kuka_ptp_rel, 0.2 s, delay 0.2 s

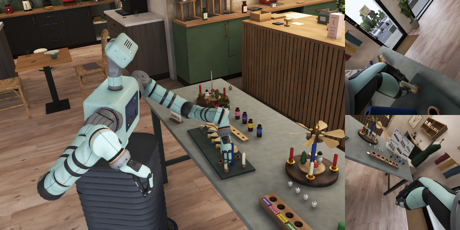R joints -20 75 67 110 125 -115 45, 320 -546 311, 0 1 -100, 100 -8 0, 0, tips 12 36 104, 18 44 105, 3 41 105. L joints 59 16 -37 80 81 -87 8, 533 -45 71, 0 0 -100, -36 93 0, 6, tips 12 -29 105, 19 -49 106, 3 -45 105. Torso joints 229. Base. Camera 602 -1241 928, -21 87 -45, 98 19 -10

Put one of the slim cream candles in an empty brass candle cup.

L: PTP_REL {A1 1.46, A2 0.79, A3 0.28, A4 1.48, A5 1.81, A6 -2.07, A7 2.41}
L: GRIP(0.0)
L: SET_index({index_x 0.0, index_y 1.0, index_z -0.7})
